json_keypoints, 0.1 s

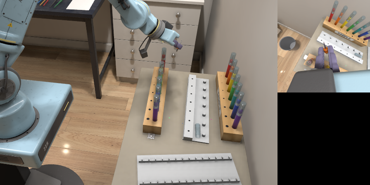R 559 327 181, 73 21 -64, 51 -80 32, 10. Camera 546 -500 684, -11 74 -67, 99 15 1
{"arm": {"points": [470.7, 300.9, 258.5, 551.0, 338.8, 176.3, 566.5, 314.5, 185.9]}}

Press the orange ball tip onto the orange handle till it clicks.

{"arm": {"points": [451.3, 301.9, 241.6, 544.9, 334.3, 173.1, 552.9, 316.8, 178.8]}}
